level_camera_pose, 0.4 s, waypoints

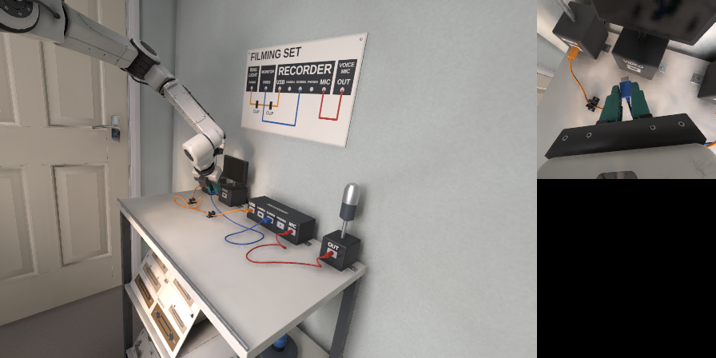R -176 305 939, 16 77 62, 97 0 -25, 20. Base. Camera 383, 3 25 97, 99 -12 0
R456576485516577562597500475020 B500500500

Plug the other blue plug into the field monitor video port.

R455578486535577554584500445000
